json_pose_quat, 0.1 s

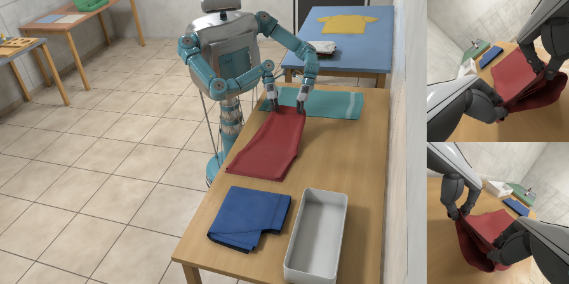R 454 34 935, 12 14 -98, 77 -64 0, 0, tips 17 35 125, 22 50 126, 4 48 124. L 549 111 934, -7 -5 -100, -61 79 0, 1, tips 17 -36 125, 22 -52 126, 5 -53 124. Base. Camera 1818 -954 1971, -74 33 -58, 48 86 -13
{"right": {"position": [0.454, 0.034, 0.935], "rotation": [0.037, -0.902, -0.422, -0.082], "gripper": 0.000, "thumb": [0.017, 0.035, 0.125], "index": [0.022, 0.050, 0.126], "middle": [0.004, 0.048, 0.124]}, "left": {"position": [0.549, 0.111, 0.934], "rotation": [0.042, 0.323, -0.945, 0.014], "gripper": 0.001, "thumb": [0.017, -0.036, 0.125], "index": [0.022, -0.052, 0.126], "middle": [0.005, -0.053, 0.124]}, "base": [0.000, 0.000, 0.000]}

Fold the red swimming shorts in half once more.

{"right": {"position": [0.452, 0.034, 0.934], "rotation": [0.037, -0.902, -0.423, -0.079], "thumb": [0.019, 0.071, 0.108], "index": [0.018, 0.024, 0.113], "middle": [0.005, 0.039, 0.119]}, "left": {"position": [0.550, 0.113, 0.934], "rotation": [0.041, 0.323, -0.945, 0.014], "gripper": 0.000, "thumb": [0.020, -0.071, 0.108], "index": [0.018, -0.028, 0.114], "middle": [0.005, -0.045, 0.120]}, "base": [0.000, -0.001, 0.000]}
